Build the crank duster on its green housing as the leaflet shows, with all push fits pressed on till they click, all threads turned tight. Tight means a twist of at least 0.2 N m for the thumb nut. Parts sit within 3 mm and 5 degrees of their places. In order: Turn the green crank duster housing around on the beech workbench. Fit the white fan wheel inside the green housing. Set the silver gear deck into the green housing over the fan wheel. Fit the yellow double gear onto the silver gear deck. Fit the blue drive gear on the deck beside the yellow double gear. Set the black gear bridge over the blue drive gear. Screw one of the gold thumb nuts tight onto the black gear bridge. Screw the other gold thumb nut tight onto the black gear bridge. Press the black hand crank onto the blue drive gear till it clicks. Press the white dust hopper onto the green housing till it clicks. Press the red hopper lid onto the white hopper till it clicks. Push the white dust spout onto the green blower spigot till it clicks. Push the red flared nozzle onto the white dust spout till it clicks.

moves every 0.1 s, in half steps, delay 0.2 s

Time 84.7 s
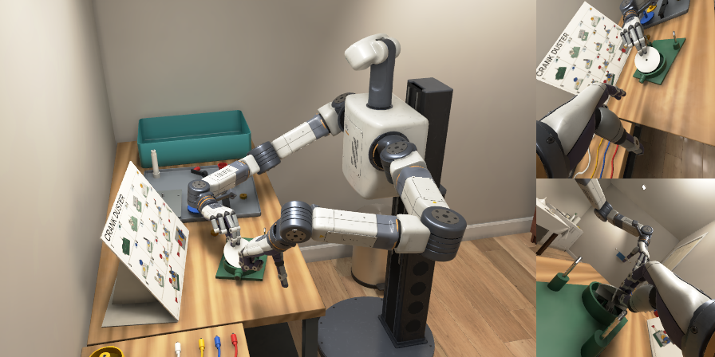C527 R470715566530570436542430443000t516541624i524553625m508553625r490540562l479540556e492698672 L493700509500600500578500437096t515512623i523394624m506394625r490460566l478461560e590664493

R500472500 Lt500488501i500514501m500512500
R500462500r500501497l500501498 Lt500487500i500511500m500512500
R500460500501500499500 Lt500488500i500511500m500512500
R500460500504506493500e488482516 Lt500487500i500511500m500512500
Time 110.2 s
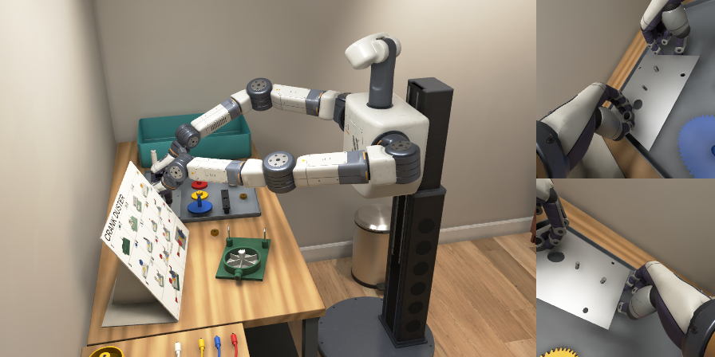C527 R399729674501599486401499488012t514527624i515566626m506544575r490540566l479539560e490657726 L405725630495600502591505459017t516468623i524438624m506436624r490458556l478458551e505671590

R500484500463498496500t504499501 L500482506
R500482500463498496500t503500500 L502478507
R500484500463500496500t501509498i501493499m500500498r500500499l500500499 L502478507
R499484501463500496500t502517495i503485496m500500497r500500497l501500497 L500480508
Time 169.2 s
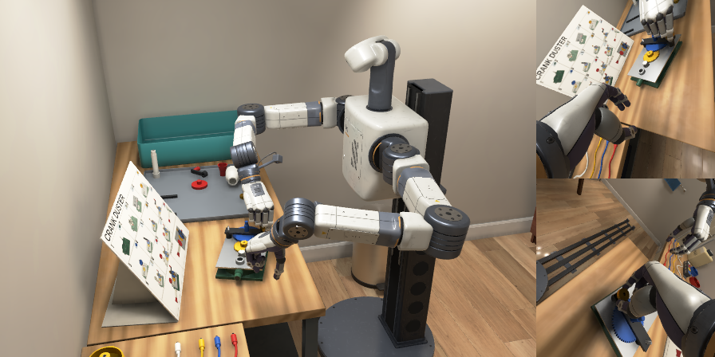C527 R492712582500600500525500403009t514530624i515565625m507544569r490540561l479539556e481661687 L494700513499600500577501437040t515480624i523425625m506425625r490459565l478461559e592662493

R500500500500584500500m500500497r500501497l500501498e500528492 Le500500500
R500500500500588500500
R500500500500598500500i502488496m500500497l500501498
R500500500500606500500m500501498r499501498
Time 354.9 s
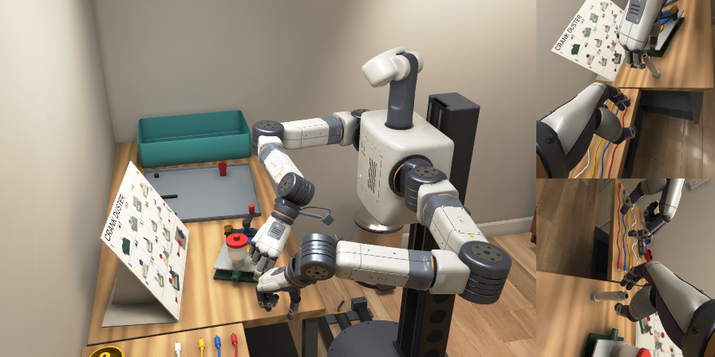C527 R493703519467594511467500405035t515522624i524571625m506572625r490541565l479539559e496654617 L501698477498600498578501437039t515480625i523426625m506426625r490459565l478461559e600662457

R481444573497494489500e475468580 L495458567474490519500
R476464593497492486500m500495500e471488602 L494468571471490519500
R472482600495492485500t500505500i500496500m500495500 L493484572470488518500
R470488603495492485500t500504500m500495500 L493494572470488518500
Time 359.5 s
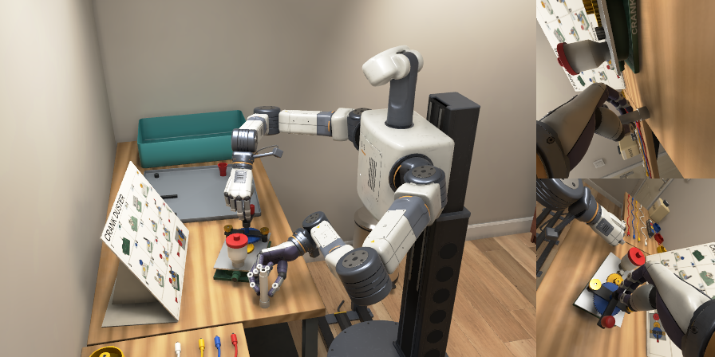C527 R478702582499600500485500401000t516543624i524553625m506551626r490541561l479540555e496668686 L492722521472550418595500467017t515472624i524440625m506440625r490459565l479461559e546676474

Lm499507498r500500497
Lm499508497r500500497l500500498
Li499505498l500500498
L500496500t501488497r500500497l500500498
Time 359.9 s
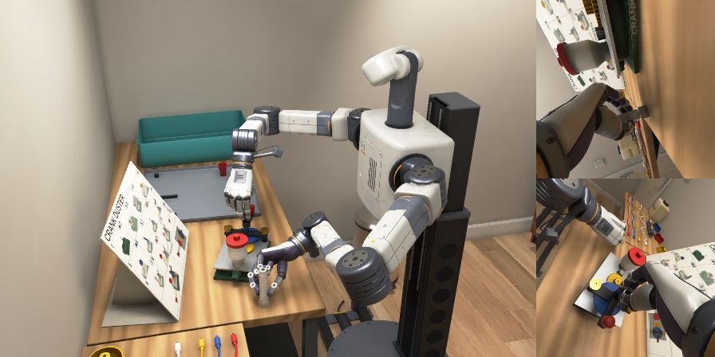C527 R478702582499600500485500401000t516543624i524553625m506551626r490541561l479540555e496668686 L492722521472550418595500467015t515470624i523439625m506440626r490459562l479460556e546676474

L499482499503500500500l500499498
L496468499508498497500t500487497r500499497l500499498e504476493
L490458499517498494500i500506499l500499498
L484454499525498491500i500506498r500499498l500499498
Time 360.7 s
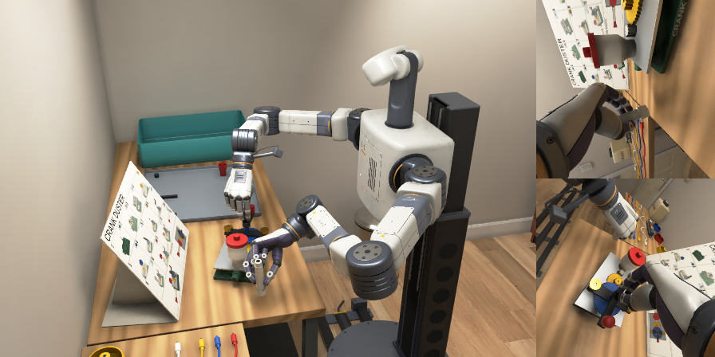C527 R478702582499600500485500401000t516543624i524553625m506551626r490541561l479540555e496668686 L488711521478568430595500470015t515470624i524440625m506440626r490458556l478458551e551668469

L479484497536496490500t501485495m500509496
L479490497536496490500
L479494497536496490500e522490488
L479496497536496490500
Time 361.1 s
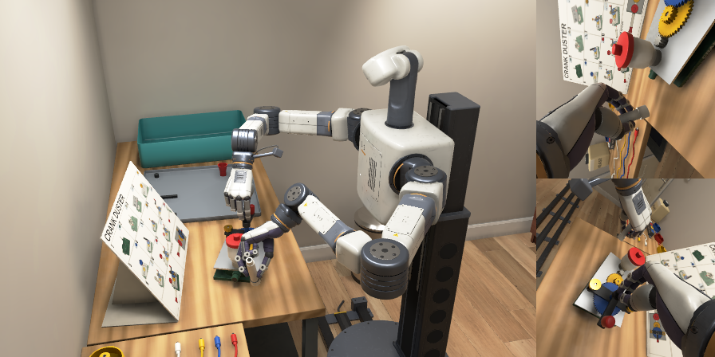C527 R478702582499600500485500401000t516543624i524553625m506551626r490541561l479540555e496668686 L484708521486586451596500473015t516470624i524439625m507441625r490457556l478458551e557667466

L479498497538496492500
L481502496538496492500
L481506496538496492500
L481508496535496492500
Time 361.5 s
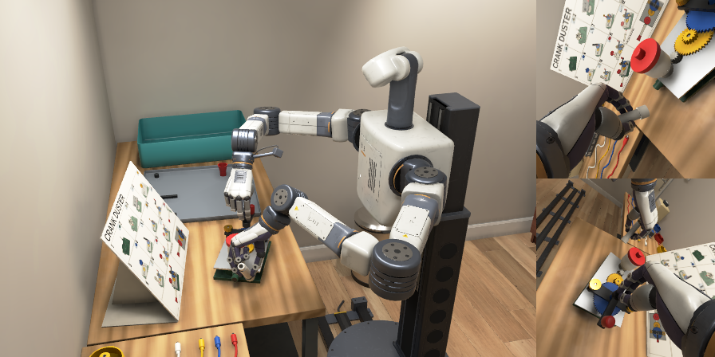C527 R478702582499600500485500401000t516543624i524553625m506551626r490541561l479540555e495668686 L480707522494597476597500476015t516470624i524439625m507441625r490457556l478458551e561666464

L479510497537496493500
L479516497537496493500
L480520495537496493500
L480524495537496493500
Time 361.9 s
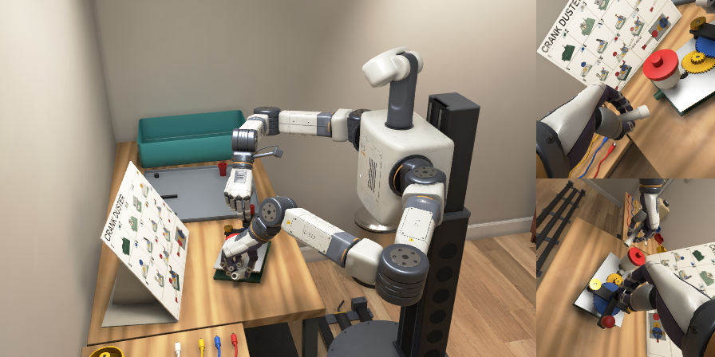C527 R478702582499600500485500401000t516543624i524553625m506551626r490541561l479540555e495668686 L476709522501600503598500478015t516470624i524439625m507441625r490457556l478458551e564669463

L480532495537496493500
L480540498537496493500
L482546502535496494500
L486548506531496496500
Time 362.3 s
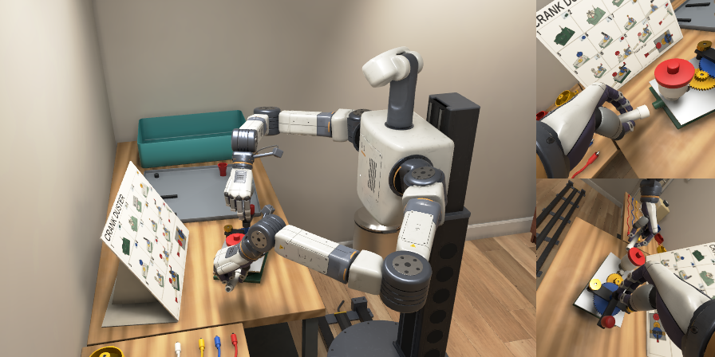C527 R478702582499600500485500401000t516543624i524553625m506551626r490541561l479540555e495668686 L472715522506595529598500481015t516470624i524439625m507441625r490457556l478458551e565674463

L492540509523496496500e497520506
L496530513513498498500
L499518510
L500508506
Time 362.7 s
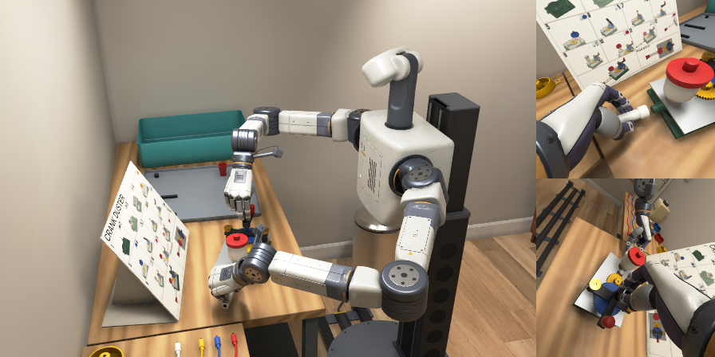C527 R478702582499600500485500401000t516543624i524553625m506551626r490541561l479540555e496668686 L469724525508587548599500484015t516470624i524439625m507441625r490457556l478458551e565679464

L500502503
hold
Lt500485496m499510495
hold
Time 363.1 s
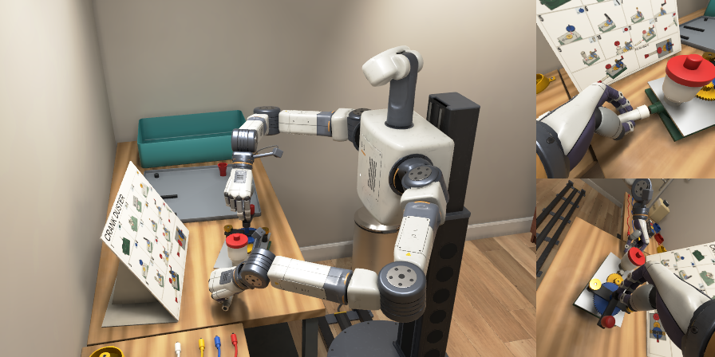C527 R478703582499600500485500401000t516543624i524553625m506551626r490541561l479540555e496668686 L469726526508587549599500484015t516470624i524439625m507441625r490457556l478458551e564680464

hold
L500500500
L500502500503502500500
L502502504503504500500
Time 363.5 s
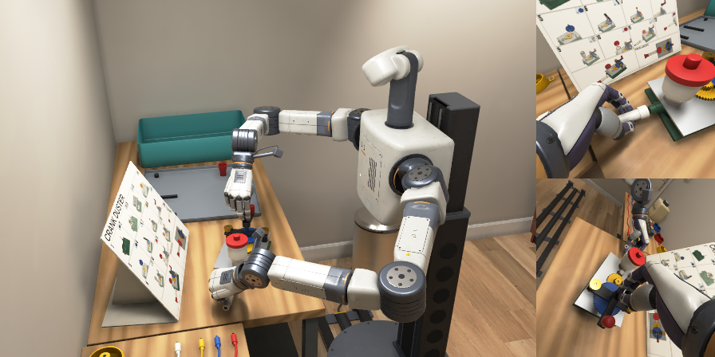C527 R478702582499600500485500401000t516543624i524553625m506551626r490541561l479540555e496668686 L469726526508587549599500484015t516470624i524440625m506441625r490457556l478458551e564680464

L500502508
L500502511500502500500
L502502513
L502500513
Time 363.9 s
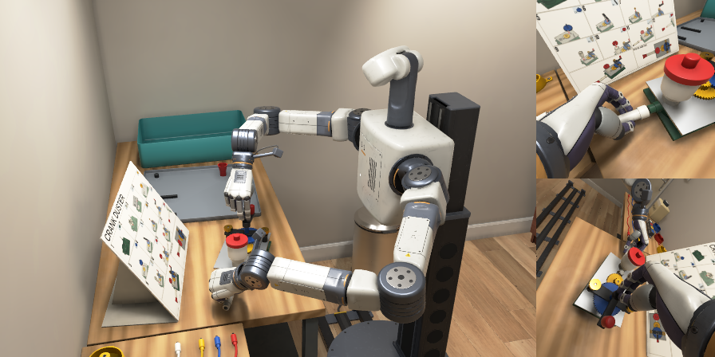C527 R478702582499600500485500401000t516543624i524553625m506551626r490541561l479540555e496668686 L469726527509586550598500482015t516470624i524440625m506441625r490457556l478458551e564680465

L502498513
L500500511
L500500511
L503500511
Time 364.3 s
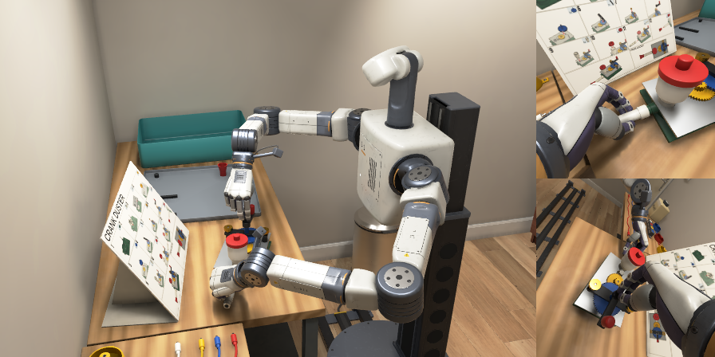C527 R478702582499600500485500401000t516543624i524553625m506551626r490541561l479540555e496668686 L470726530509586550598500482015t516470624i524440625m506441625r490457556l478458551e563681465

L503500508
hold
L500500500
hold
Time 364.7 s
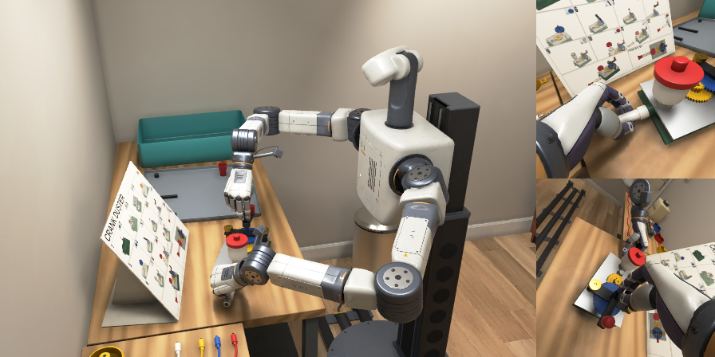C527 R478703582499600501485500401000t516543624i524553625m506551626r490541561l479540555e495668686 L470726531509586550598500482015t515470624i524440625m506441625r490457556l478458551e563681465

hold
hold
hold
hold
R500512500 L501500501t503473489i498511496m499515492r500500501
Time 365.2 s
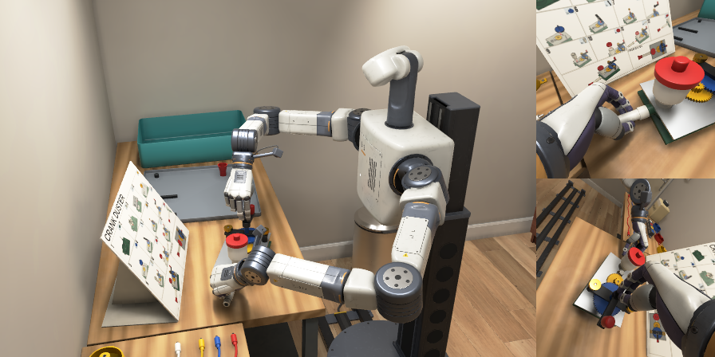C527 R478702582499600500485500401000t516543624i524553625m506551626r490541561l479540555e496668686 L470726531509586550598500482015t515470624i524440625m506441625r490457556l478458551e563681465

R500524500 L502500504t506458479i497519492m499522487l501500501
R501528501t500505499m500498499 L502500507t507454474i496522490m498524485l501500500
R500538503t502522491i498491496m499490494 L500502511t507454474m499525485r499500499
R500542503t505538478i496483491m498482488r500501499l500501499 L499502516501502499500i496523489l500500499
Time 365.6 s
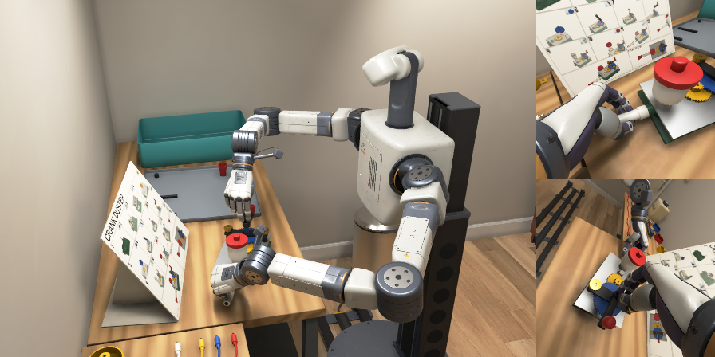C527 R478703582498600499485499401000t515543624i524552625m506550625r490541561l479540555e496669686 L470726531509586550598500482013t515468624i524440625m505441625r490457557l478458552e563681465

Rt508546468i494478487m498478484r500501498l500501498 L501502520
Rt508544469i495479488r500501497 L501504523
Rm498481486l500501498 L501504523
Ri495480489r500501498l500501498
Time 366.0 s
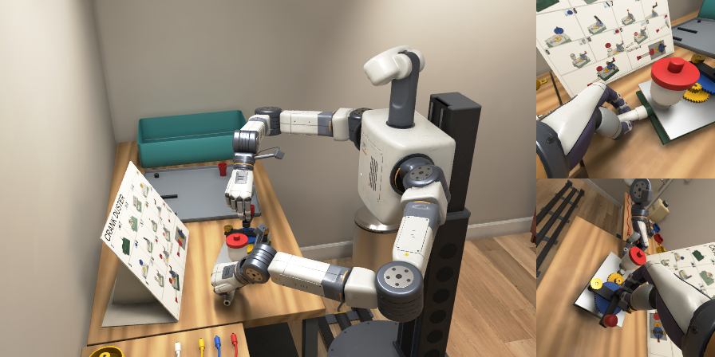C527 R479704583498600500485499401000t515546623i523550624m506547623r490542559l479541553e496669686 L470726532509586550598500482013t511468624i518440624m505441625r489457556l478458551e563681465

Rr499501498 L501504520t511454473m499524486
hold
Rt507542471i495481489m498481487
hold
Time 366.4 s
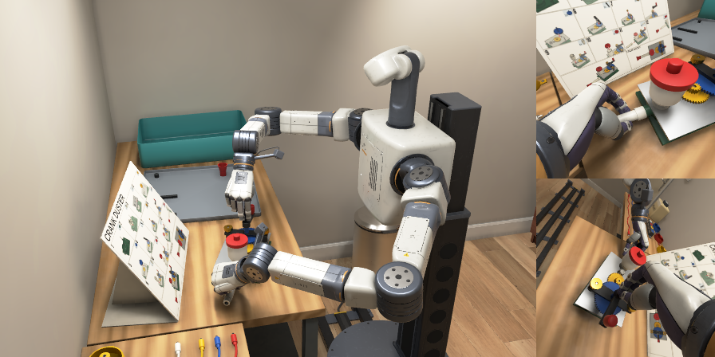C527 R479704583498600500485500401000t515546623i523550624m506547623r490543557l478542551e496669686 L470726532509586549598500482013t510468623i518440624m506441625r489457556l478458551e562681465

Rt507541472i495481490 L502504521
Rt507540473i495482490m498482488 L502504524
Rt507540474i495483491m498483489 L502506527
Rt506538476i496484491m498484489 L504506528
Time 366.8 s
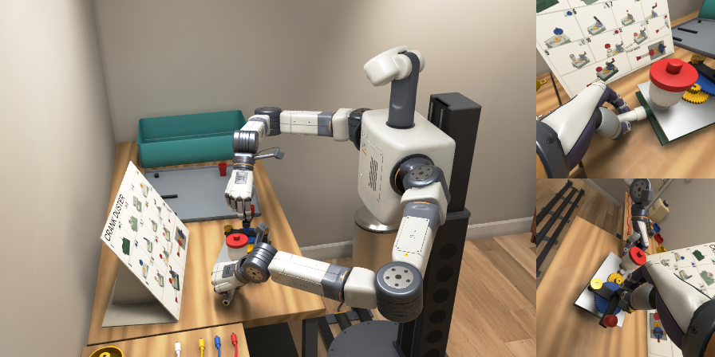C527 R479704582498600500485500401000t515546623i523549624m506547623r490543556l478542551e496669686 L470726532508587549598501482012t509468623i518440624m506440625r489457556l478458551e562681465

Rt506536478i496485492m498485490
hold
Rt506538476i496483491m498484489
hold
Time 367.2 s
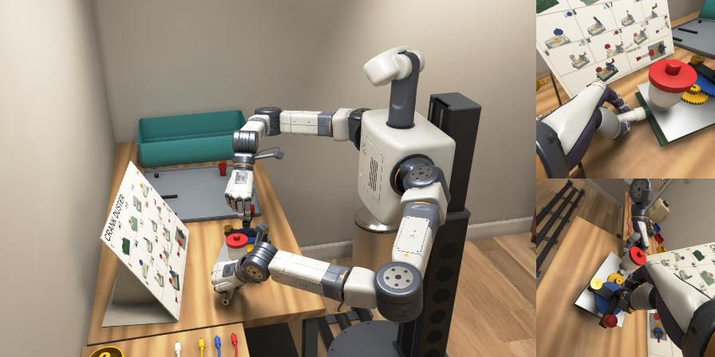C527 R479704582498600500485500401000t515546623i522550624m506547623r490543556l478542551e496669686 L470725533508587549599501483012t508467623i518440624m506440625r489457556l478458551e562681466

Rm498485490
Rt505535480i496487493m498487491r500500501 L504506528
Rt505533481i495488494l501500501 L505506532
Rt506536479i496485493m498486491 L506508535
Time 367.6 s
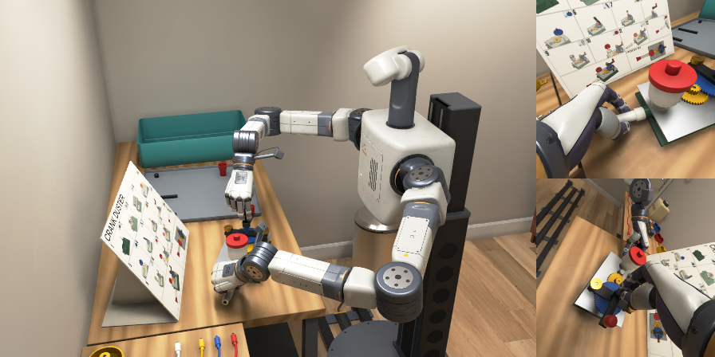C527 R479704582498600500485500401000t515546623i523549624m506546623r490543557l478542551e496669686 L470725533508587549599501483012t508467623i518440624m506440625r489457556l478458551e562681466

Rt508544470i499479488m498483488 L506506535
Rt507541474i499480490m498486490r500500499
Rt504532482i497487493m499490493
Rt505534480i497486493m499489492r500500499
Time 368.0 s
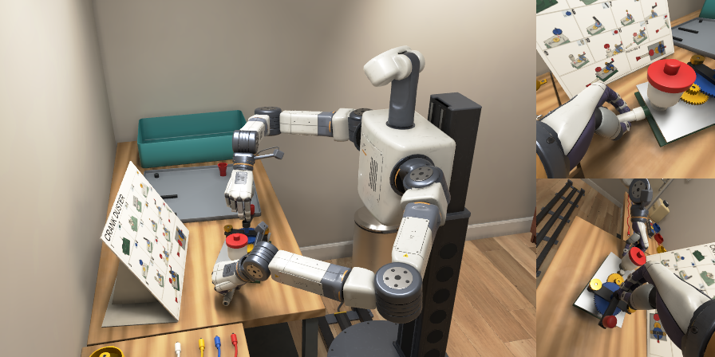C527 R479703582498600500485500401000t515545624i523549624m506545623r490543557l479542552e496669686 L470726533508587549599500483012t507467623i517440624m506440626r489457556l478458551e562681466

Rt506537478i497484492m499487492r500500501
Rt508544470i498479488m498484488r500501500
Rt507541473i498480489m499485489r500500499l500500499 L504504525
R499538501t505535480i496486493m499488492r500500499 L502504518
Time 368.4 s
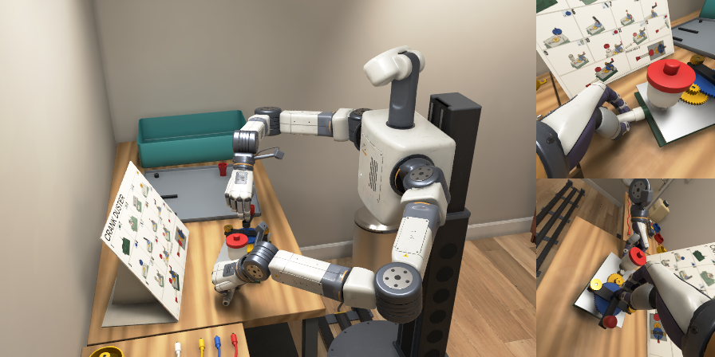C527 R479703582498600500485500401000t515545624i523549624m505545623r490543558l479542552e496669686 L470726534508587549599501483012t507467623i517440624m506440626r489457556l478458551e562681466

R497528500t505535479l500499500 L500504511
R497514500i496487493 L500504506
R499500501t504530484i495492496m499490494r500500501 L500504500
R500488500t505532482i495491495m499488493 L498504496
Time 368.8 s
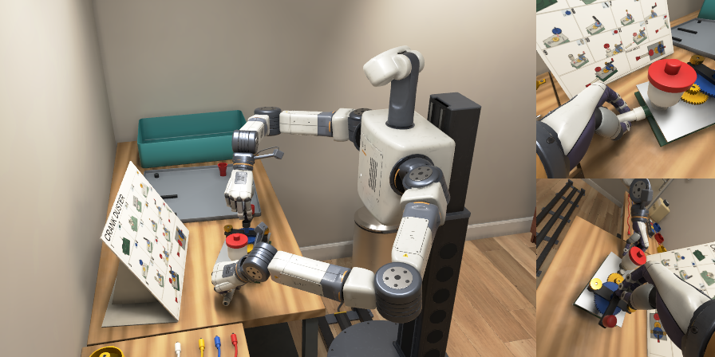C527 R479703582499600501485501401000t515546623i525547623m506546623r490542557l478541552e496669686 L470726533509586550598500482012t508468623i518440624m506440626r489457556l478458551e562681466

R500486500t506537478i496485492m499486491
Rt505533481i496487493m499488492r500501499l500501499 L500502497
Rt503528484i498489495m499490494r500501498l500501498 Lt511454474
Rt503524486i500491495m499492495r500501498
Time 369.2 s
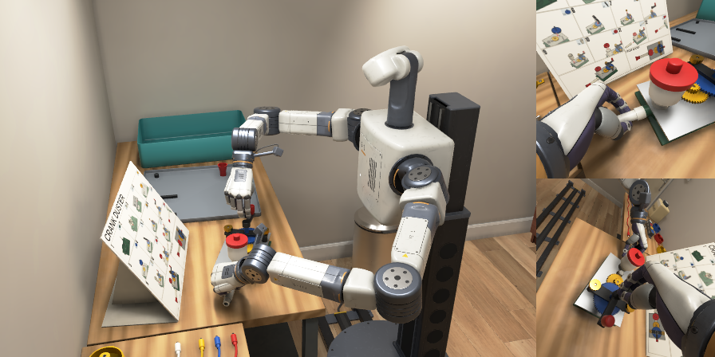C527 R479701582499600500485500401000t515546624i522550624m505546623r490543557l478541552e495668685 L470726533510586550598500481013t510468623i518440624m506440626r489457556l478458551e563681466

Rt502517490i501494497m498496497r500501498l500501498
Rt499506496i499502501m497500501r499501498l500501498
Rt499501498i499504502m497503502r499501498
R499492499t499496500i500503501m501504502r499500500l500500501
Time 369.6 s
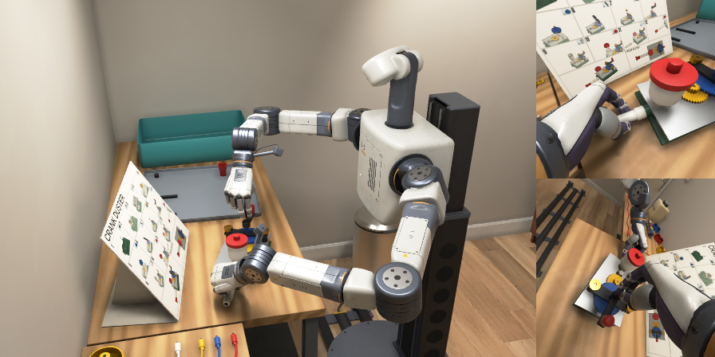C527 R479701582499600500485500401000t515549621i525551624m503547623r490544555l478542549e495668685 L470726533510586550598500481013t510468623i518440624m506440626r489457556l478458551e563681465

R499478499m501504502r500499502l501499503 Lt510454474
R496466510t499495501i501503500m500505502r500499501 Lt504474490i502513495m499513494
R493464531t498483503i502511502m500515504r501497503 Lt501500500i500501500m500501500
R487472559t498471502i502520501m500526502r500498508l501498504 L500494494t500502500i499498500m500498500
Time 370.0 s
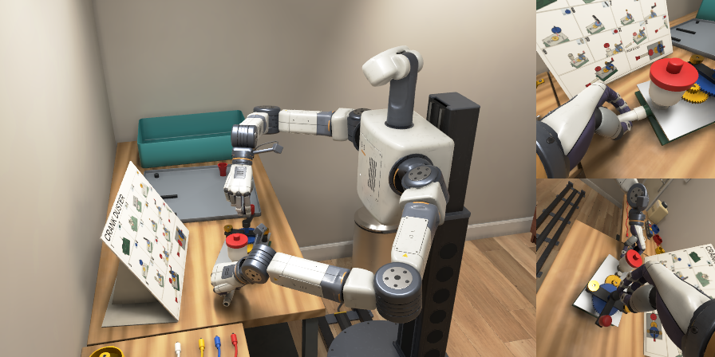C527 R478697583499600500485500401000t516546621i526555625m504549625r489543556l478542551e495666686 L470726533510586550598500481013t510468623i519440624m506440626r489457556l478458551e563681465

R482492584t499471501i499523500m500525500r500498509l501498507e535498568 L501478490t500504500i499496500m500496500
R478508600t500482500i498515499m501517499e545502578 L506456476494504500500t500501500i499499500m500500499
R477510607r500499503 L518436460487510502500t501504500i499496500m500497499r500500501l500500501
R478510605i499501499r500500501l500500502 L529430448482514505500t503511500i501488500m500489499r500501502l500501504
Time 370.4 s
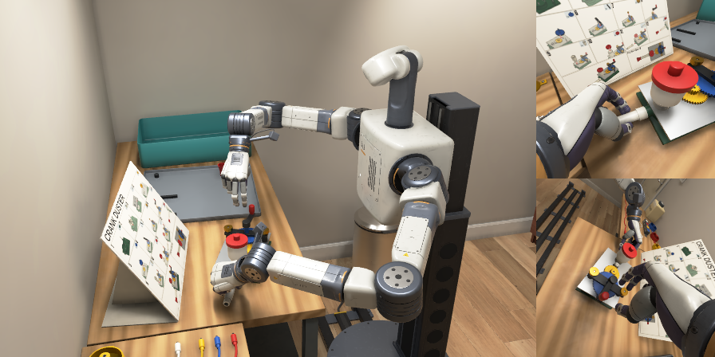C527 R474694600499600500485500401046t514516624i526578626m504577626r490540565l479539557e502665699 L470721530510587549598500480020t510472624i518437625m506436626r489457556l478458551e564679465

R475512606r500500501 L537428436478518506500t504509500i503490500r500502506l500501503
R475512603t501501501i499500500 L546436428475522507500r500501504l501502505
R475510603m501499499 L548444422473524508500i502498501l501500503
R475510606 L549452418472524509500t501500501i503499501r500500502l500499503
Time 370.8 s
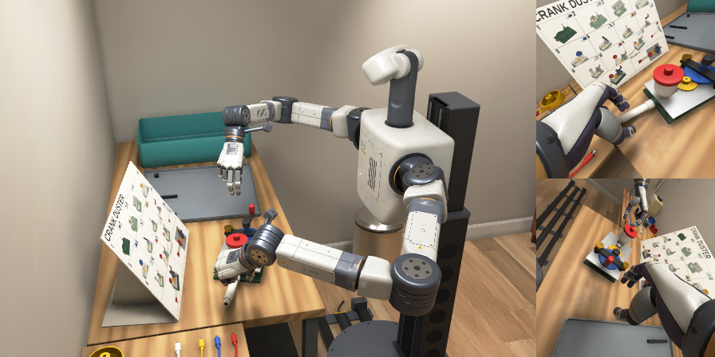C527 R470697622499600500485500401050t514514624i525579625m505579626r490540566l478539559e514667713 L478707516511594533595500468039t514481624i521427625m506426625r490459561l478460555e571671461

R477510604i499499500 L550460420472524512500l500500502
R477510604 L548472422474522514500r500500502
R475512606 L545486425475522512500r500500502
R477510604 L537496439481518509500r500500502l501500501
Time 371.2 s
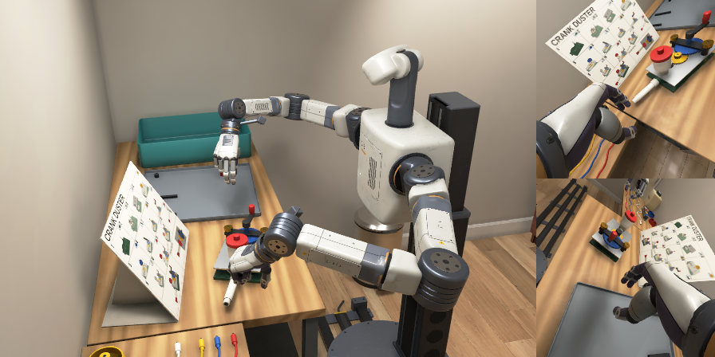C527 R465699645499600500485500401048t515515625i524579626m506578625r490540566l478539559e525667722 L488698498506599512588501452040t514481625i524426626m506425625r490459563l478460558e583666458

R477512604e532490521 L525500458486512506500r500500502l501500501
R477510604 L515502475493506504500
R474510604 L508502488496504502500r500501501l500501501
R475510606 L503502494
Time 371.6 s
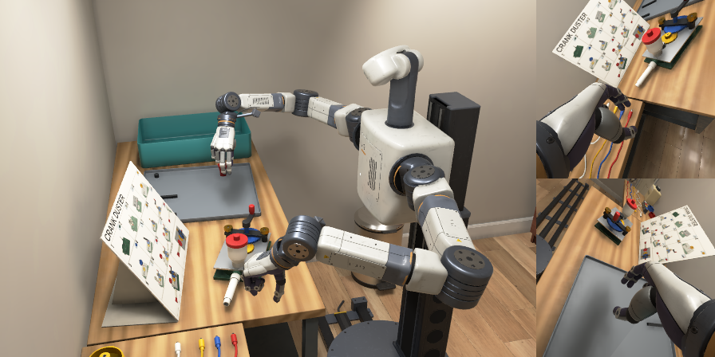C527 R460701667499600500485500401048t515515625i523578626m506578625r490540566l478539559e533666727 L494698487500600501583500444040t514481625i524426626m506425625r490459565l479460559e591665457

R477512604 L501502499
R477512604 L500502500500500500500
R475510603
R478514597
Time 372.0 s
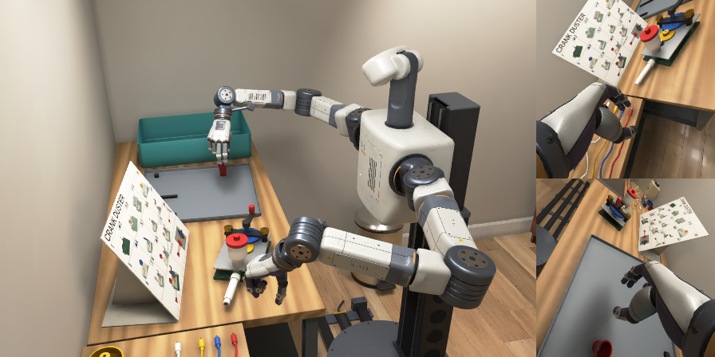C527 R455703690499600500485500401048t515515625i523578626m506578625r490540566l478539559e534666728 L495698487500600500582500443040t514481625i524426626m506425625r490460566l478461560e592665457

R480524586
R485528563501500499500e484498491
R491530533e491500495 Le501494501
R496522510
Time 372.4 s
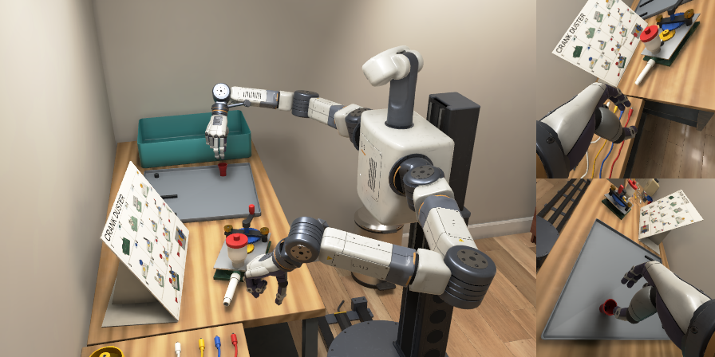C527 R451708709500600500485500401048t515515625i523578626m506578625r490540566l478539559e531667726 L495698487500600500582500443040t514481625i524426626m506425625r490460566l478461560e592665457

R499516501
hold
R500502500
hold
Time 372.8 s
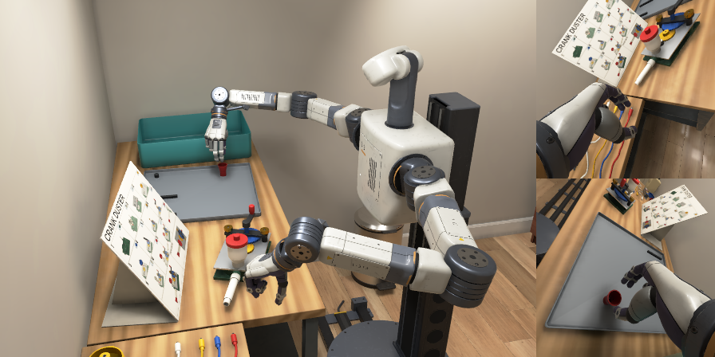C527 R451711710500600500485500401048t515515625i523578626m506578625r490540566l478539559e530668725 L495698487500600500582500443040t514481625i524426626m506425625r490460566l478461560e592664457

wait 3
R501514499
R501528499
R500538500
R500540500t500505500i500494500m500495500
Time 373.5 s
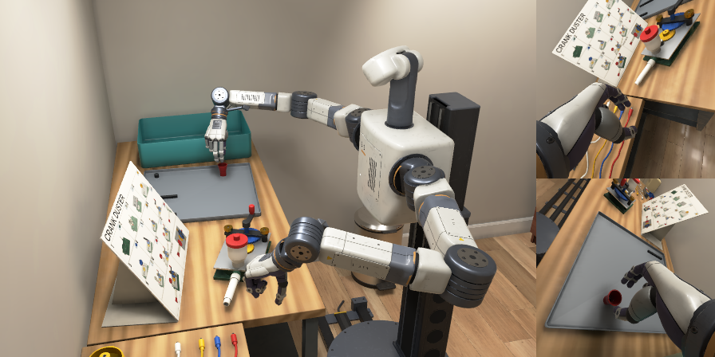C527 R451713710500600500485500401048t515515625i523578626m506578625r490540566l478539559e531668725 L495698487500600500582500443040t514481625i524426626m506425625r490460566l478461560e592664457

R500538500499502501500
R500532500t500505500m500495500
R500518500500500500500m500499500
Rt500507499i500496499m500497499r500500498l501500499
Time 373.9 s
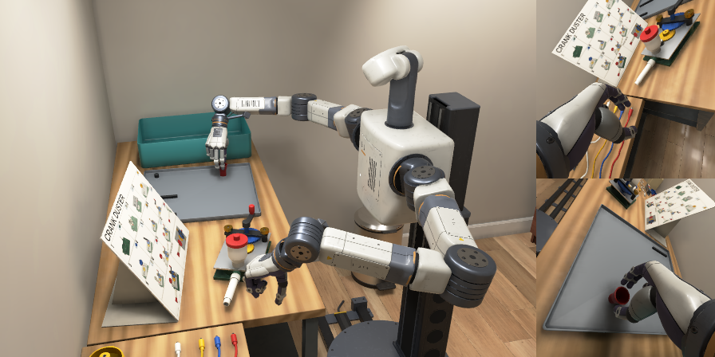C527 R451721710499600500484500401040t515519625i523573626m506574625r490540566l478539559e531670725 L495698487500600500582500443040t514481625i524426626m506425625r490460566l478461560e592664457

Rt500502500i500498500m500499500r500500499l501500500
Rt500504500i500495500m500495500r501500500
Rt500503500i500496500r500500501
Rt500504500i500495500m500495500l500500501
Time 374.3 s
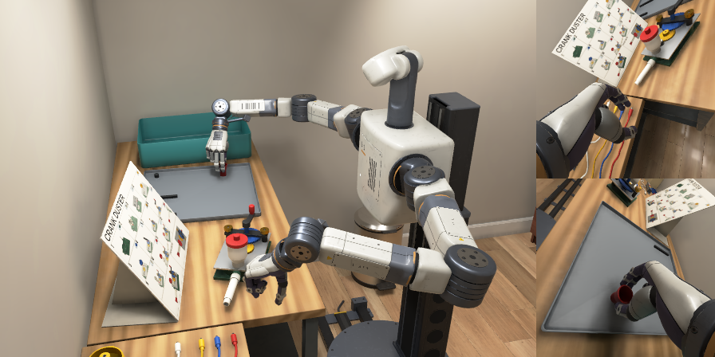C527 R451723710500600500484500401032t515523624i523570625m506572625r490540565l479539559e531671725 L495698487500600500582500443040t514481625i524426626m506425625r490460566l478461560e592664457

Rt500499500i500499500m500495500
Rt500499500m500495500
Rt500503500i500498500m500500499
Rt501509498i500496499m500500499r500500498l500500499
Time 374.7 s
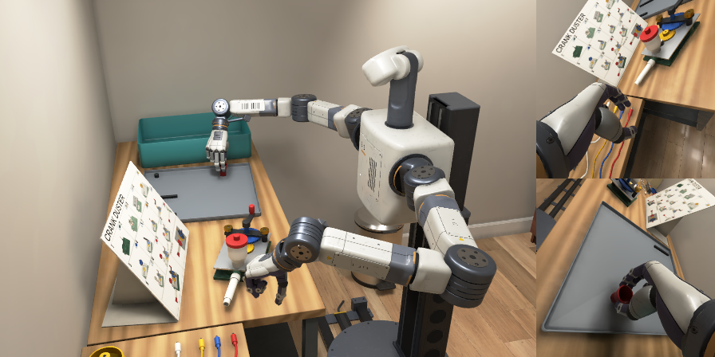C527 R451723710500600500484500401028t515523625i524567626m506566625r490540566l479539560e531671725 L495698487500600500582500443040t514481625i524426626m506425625r490460566l478461560e592664457

Rr500500497l500500497
Rt500506499
Ri499495499m500497500r500500497l500500497
Rt500506499r500500497
